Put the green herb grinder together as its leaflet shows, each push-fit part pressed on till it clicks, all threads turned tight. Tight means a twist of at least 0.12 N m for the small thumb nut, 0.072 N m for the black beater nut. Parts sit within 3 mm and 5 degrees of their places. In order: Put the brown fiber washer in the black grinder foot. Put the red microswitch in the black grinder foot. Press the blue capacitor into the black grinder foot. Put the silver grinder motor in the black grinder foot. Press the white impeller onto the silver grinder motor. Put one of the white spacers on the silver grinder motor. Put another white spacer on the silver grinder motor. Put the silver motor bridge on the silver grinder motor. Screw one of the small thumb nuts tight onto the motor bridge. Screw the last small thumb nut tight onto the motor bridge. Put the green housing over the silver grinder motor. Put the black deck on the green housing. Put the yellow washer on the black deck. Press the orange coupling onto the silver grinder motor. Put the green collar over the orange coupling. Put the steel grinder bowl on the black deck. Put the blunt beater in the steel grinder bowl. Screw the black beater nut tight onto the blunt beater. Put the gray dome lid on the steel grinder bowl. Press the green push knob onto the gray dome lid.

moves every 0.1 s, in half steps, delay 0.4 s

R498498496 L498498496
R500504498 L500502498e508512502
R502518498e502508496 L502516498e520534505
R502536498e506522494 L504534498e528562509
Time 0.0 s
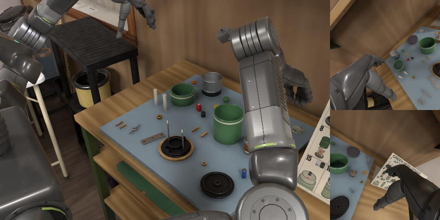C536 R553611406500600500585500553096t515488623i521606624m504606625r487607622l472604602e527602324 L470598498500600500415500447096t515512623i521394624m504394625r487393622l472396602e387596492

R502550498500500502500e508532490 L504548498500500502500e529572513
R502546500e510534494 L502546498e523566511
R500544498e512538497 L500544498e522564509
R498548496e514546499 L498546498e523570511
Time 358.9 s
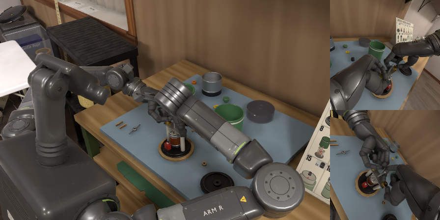C536 R501656442500600500534500594000t507538606i528557609m506545570r490541562l478541556e543631362 L491655451524557422404501471000t520459604i519447605m507457569r490459561l478460556e384645511

Rt508505496i495494495
Rt508506496i495494495
Rt507506496i495493496
Rt507507496
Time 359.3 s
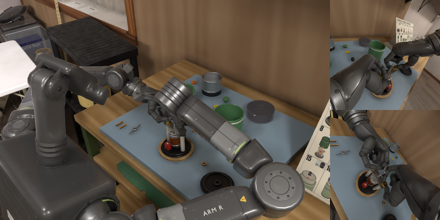C536 R501656442500600500534500594001t510536607i526559610m506545570r490541562l478541556e543631362 L491655451524557422404501471000t520459604i519447605m507457569r490459561l478460556e385645511

Ri499492496
Rt503499500i500501500
Rt502497500i500504500
Rt501497500
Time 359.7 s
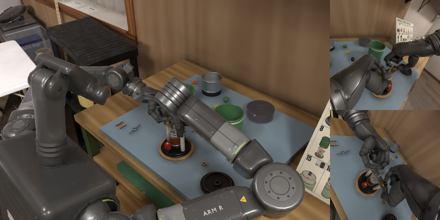C536 R501656442500600500534500594004t516534606i518561609m506545570r490541562l478541556e543631362 L491655451524557422404501471000t520459604i519447605m507457569r490459561l478460556e384645511

Rt497498499i503502499
Rt491500500i508499499
Rt487502500i511496499
Rt489504500i508496500
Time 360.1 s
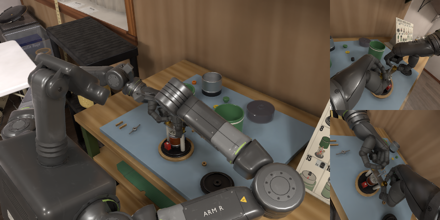C536 R501656442500600500534500594008t519531606i518564609m506545570r490541562l478541556e543631362 L491655451524557422404501471000t520459604i519447605m507457569r490459561l478460556e384645511

Rt496505500i503495500
Rt502507499i497493499
Rt506509498i494491497
Rt507506499
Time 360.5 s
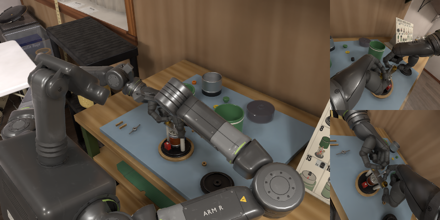C536 R501656442500600500534500594006t508532606i528562608m506545570r490541562l478541556e543631362 L491655451524557422404501471000t520459604i519447605m507457569r490459561l478460556e384645511

R500500498
Rt507504498
Rt507504497i495494496 L498514496
Rt508504497
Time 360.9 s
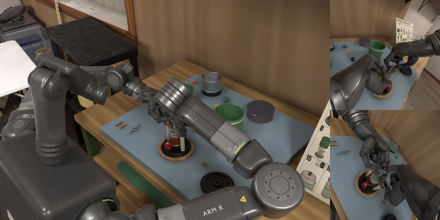C536 R501656442500600500534500594000t507538606i527558609m506545570r490541562l478541556e543631362 L491655451524557422404501471000t520459604i519447605m507457569r490459561l478460556e384645511

Rt508505496i495493495 L498512496
Rt508506496i496493495
Rt507507496i497492496
Rt506507496i499492496
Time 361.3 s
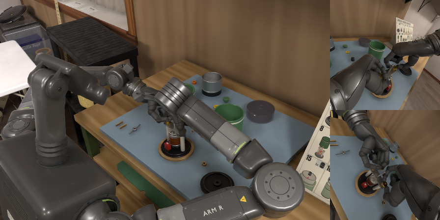C536 R501656442500600500534500594002t511535607i524560610m506545570r490541562l478541556e543631362 L491655451525557422404501471000t520459604i519447605m507457569r490459561l478460556e385645511

Rt502499500i499500499
Rt502498500i499503500
Rt502497500i500504500
Rt499498500i501503500
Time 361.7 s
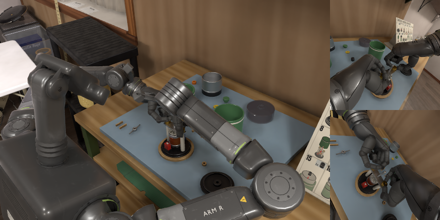C536 R501656442500600500534500594004t517534606i518561609m506545570r490541562l478541556e543631362 L491655451524558422404501471000t520459604i519447605m507457569r490459561l478460556e385645511

Rt493499500i506501500
Rt488501500i510497499
Rt488503500i510495500
Rt493504500i505495500
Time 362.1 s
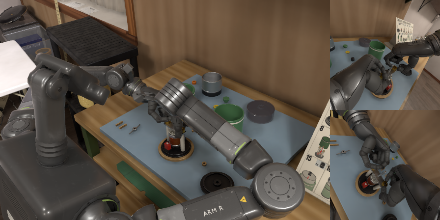C536 R501657442500600500534500594008t519531606i518564609m506545570r490541562l478541556e543631362 L491655451524557422404501471000t520459604i519447605m507457569r490459561l478460556e385645511

Rt500506499i500493499
Rt505509498i495491497
Rt507509498i495491497
Rt506505499i495494497
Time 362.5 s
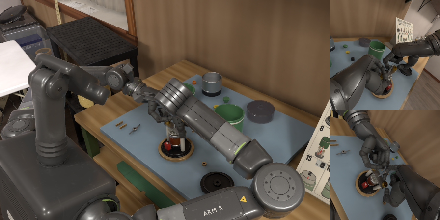C536 R501657442500600500534500594004t505533606i529561609m506545570r490541562l478541556e543631362 L491655451524557422404501471000t520459604i519447605m507457569r490459561l478460556e385645511

Rt507504498
Rt507504497
Rt508505497i496494495
Rt508505496i495494495
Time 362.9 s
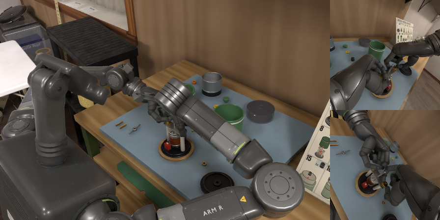C536 R501656442500600500534500594000t507538606i528557609m506545570r490541562l478541556e543631362 L491655451524558422404501471000t520459604i519447605m507457569r490459561l478460556e385645511

Rt509506497i495494496
Ri495493496
Rt507507496
hold
